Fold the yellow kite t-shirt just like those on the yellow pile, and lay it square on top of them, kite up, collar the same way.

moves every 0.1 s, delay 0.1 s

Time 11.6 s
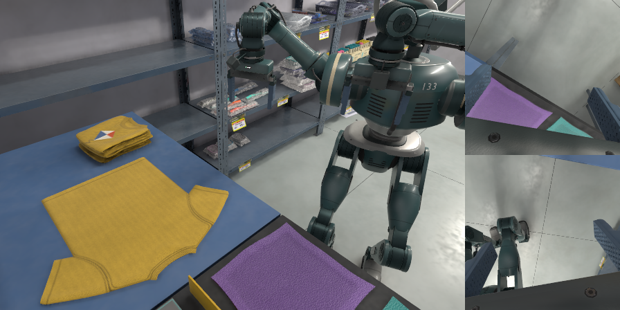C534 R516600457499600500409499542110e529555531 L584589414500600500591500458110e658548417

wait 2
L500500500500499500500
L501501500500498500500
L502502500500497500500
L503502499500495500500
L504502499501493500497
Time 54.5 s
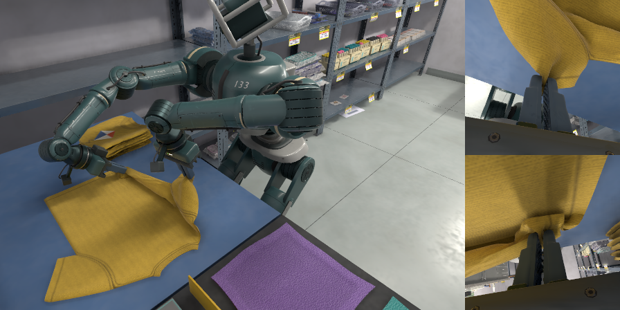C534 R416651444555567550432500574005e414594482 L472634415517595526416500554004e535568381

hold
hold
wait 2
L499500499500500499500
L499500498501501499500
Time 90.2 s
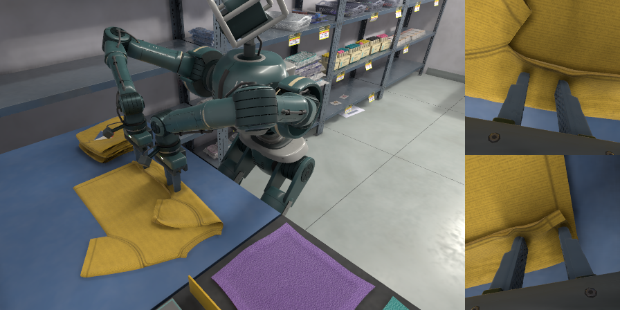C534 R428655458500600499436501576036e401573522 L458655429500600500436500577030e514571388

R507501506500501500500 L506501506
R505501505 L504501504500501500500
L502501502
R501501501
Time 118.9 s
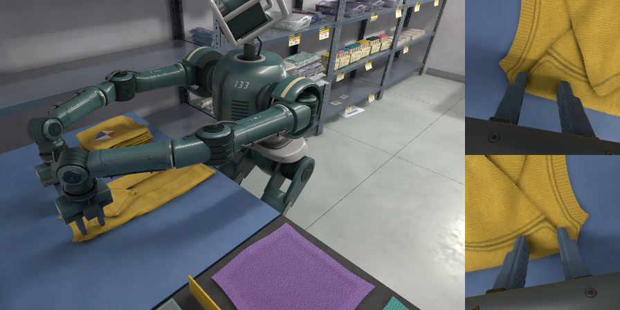C534 R392652407513598486426500432032e411598485 L413652384487598514574500568034e492599399

R500505500499500500500 L500506500500500500497
R500504500 L500505500500500500496
L500503500500500500490
L500501500500500500503
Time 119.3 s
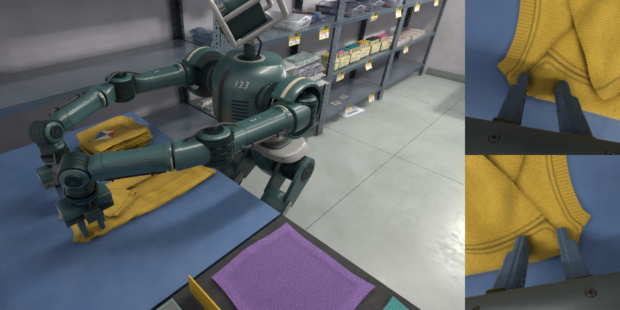C534 R392654408513598485426500432032e411599486 L413654384487598514574500568026e492600398

hold
L500500500
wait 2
R500501500
R500503499 L500502500
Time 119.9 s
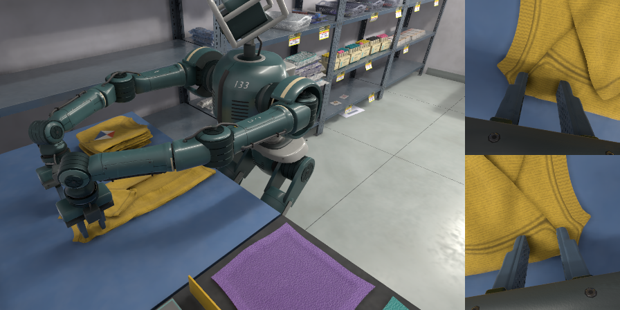C534 R392654408513598485426500432032e411599486 L413654384487598514574500568033e492600398

R500504499 L500503500
R501504499 L500504501
R501504499 L499504501
R501505499
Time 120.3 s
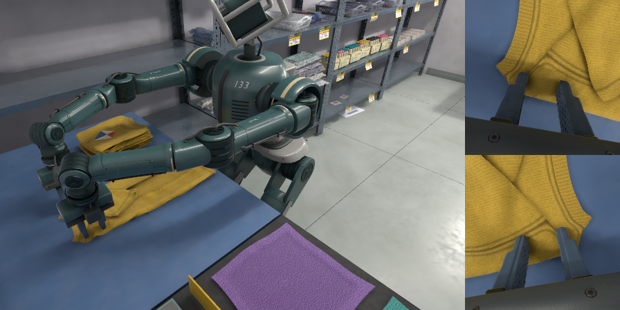C534 R392655407513598485426500432032e411599485 L413655384487598514573500568033e492600398

R500506499 L500504500
L500505500
R500505500
hold
hold
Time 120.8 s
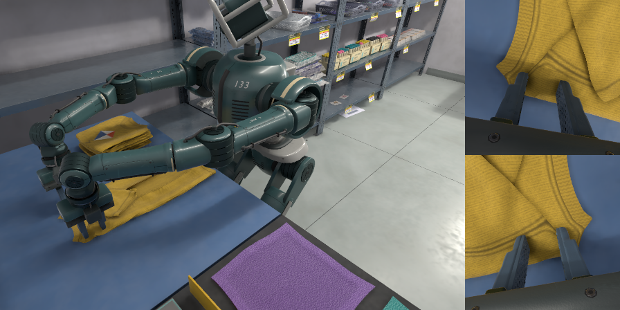C534 R392655407513598485426500432032e411600485 L413655384487598514573500568033e492601399

hold
R501505500500500500497 L500505501500500499495
L501505501
R502505501500500500493 L501505502501500500492
R502505502 L502505502501500500500
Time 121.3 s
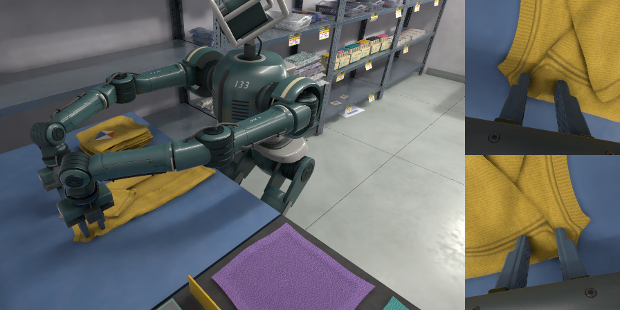C534 R392655407513598485426499432029e411600485 L413655385487598513573500568028e492600398

R502505502500500500496 L502505502501500499495
R502505502 L502505503
R501505502501500500495 L502505502500500500495
R502505502 L503505502
